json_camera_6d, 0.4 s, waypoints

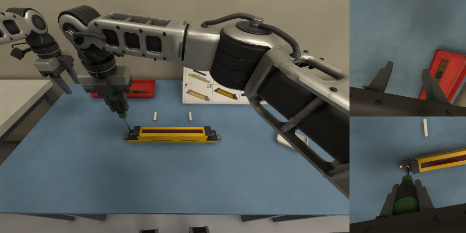R -170 -30 411, 0 66 75, 100 -3 2, 29. L -399 -120 523, 0 66 76, 0 -76 66, 57. Base. Head -2 49. Camera 464, 0 -66 -75
{"right": {"position": [-0.170, -0.030, 0.411], "rotation": [-0.035, -0.750, 0.661, 0.999, -0.029, 0.020], "gripper": 0.029}, "left": {"position": [-0.399, -0.120, 0.523], "rotation": [-1.000, -0.002, 0.004, 0.004, -0.755, 0.656], "gripper": 0.057}, "base": [0.000, 0.000, 0.000], "head": [-0.042, 0.850]}

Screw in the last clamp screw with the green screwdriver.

{"right": {"position": [-0.169, -0.030, 0.411], "rotation": [-0.799, -0.449, 0.399, 0.601, -0.602, 0.526], "gripper": 0.019}, "left": {"position": [-0.399, -0.121, 0.523], "rotation": [-1.000, -0.002, 0.004, 0.004, -0.755, 0.656], "gripper": 0.057}, "base": [0.000, 0.000, 0.000], "head": [-0.042, 0.849]}
